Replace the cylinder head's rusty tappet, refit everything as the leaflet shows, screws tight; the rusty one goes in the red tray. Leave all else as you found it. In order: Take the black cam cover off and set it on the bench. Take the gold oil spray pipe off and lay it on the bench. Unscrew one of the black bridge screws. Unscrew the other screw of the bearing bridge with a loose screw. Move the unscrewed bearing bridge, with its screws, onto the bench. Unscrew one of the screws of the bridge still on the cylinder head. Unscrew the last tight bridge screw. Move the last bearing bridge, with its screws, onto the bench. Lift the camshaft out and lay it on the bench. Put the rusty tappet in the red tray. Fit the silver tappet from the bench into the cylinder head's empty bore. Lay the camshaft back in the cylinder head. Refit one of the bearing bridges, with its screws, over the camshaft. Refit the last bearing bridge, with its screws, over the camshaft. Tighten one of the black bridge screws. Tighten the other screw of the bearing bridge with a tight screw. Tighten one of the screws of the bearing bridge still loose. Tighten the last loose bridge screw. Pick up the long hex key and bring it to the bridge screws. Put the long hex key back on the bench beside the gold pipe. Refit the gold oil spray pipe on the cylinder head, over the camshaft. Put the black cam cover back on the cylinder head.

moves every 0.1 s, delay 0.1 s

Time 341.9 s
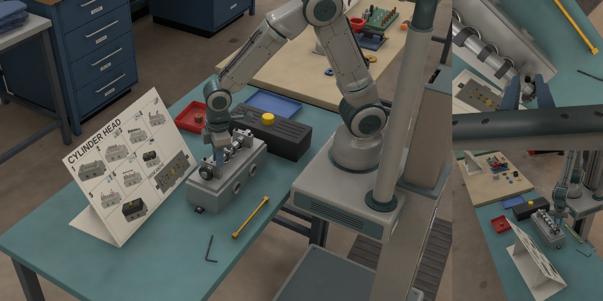C538 R497747555500600500537500407022e563627564

R502500500500442500500
R502501500500442500500
R501501500500441500500
R502500500500441500500e489505510
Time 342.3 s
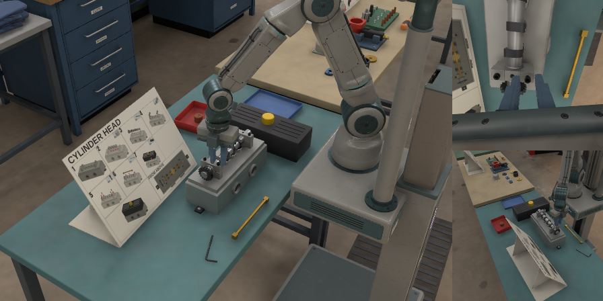C538 R497747556500600500595500470022e563628570

R502500501500442500500
R502500500500442500500
R501501501500441500500
R501501501500441500500
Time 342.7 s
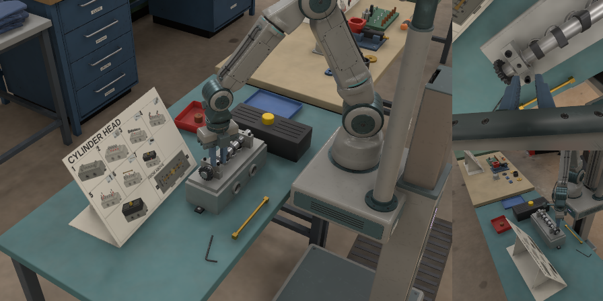C538 R497747555500600500583500555022e562628575

R502501500500441500500
R502502500500446500500
R502501501500466500500
hold
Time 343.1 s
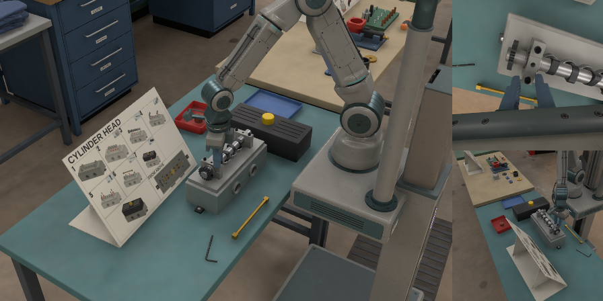C538 R497748555500600501511499599022e560630582

R502500500
hold
R501501500500504501478
R501501500499525501500
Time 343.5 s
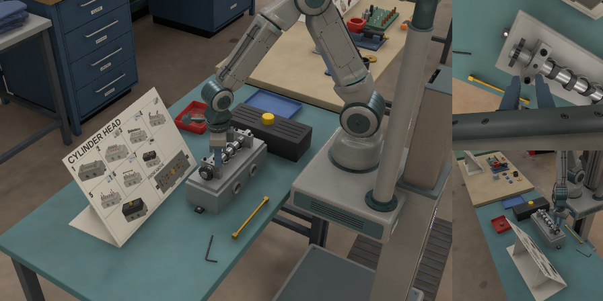C538 R497748556500600501501499600022e560630582

R502500500499547500500
R502500500500557500500e494502483
R502500500500559500500
R502500500500559500500
